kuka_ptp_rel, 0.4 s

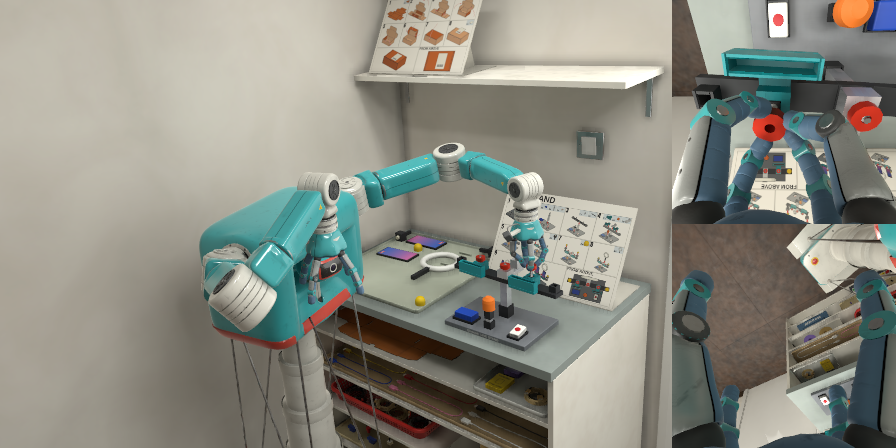R joints 89 63 -38 128 124 -111 4, 285 -210 358, 0 0 -100, 0 100 0, 126, tips 0 -73 123, 72 0 123, 0 72 123, -72 0 123. L joints 87 67 -82 82 -78 83 -118, 532 358 199, 2 -2 -100, -87 -50 -1, 17, tips 0 7 122, 23 0 123, 0 -23 123, -7 0 122. Torso joints 470. Base. Camera 1040 -1264 961, -53 78 -34, 84 53 -11

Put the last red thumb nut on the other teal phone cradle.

L: PTP_REL {A1 -0.20, A2 -0.11, A3 -0.05, A4 0.11, A5 -0.13, A6 -0.25, A7 0.16}
L: GRIP(1.8)
L: SET_index({index_x -0.2, index_y -1.0, index_z 0.9})
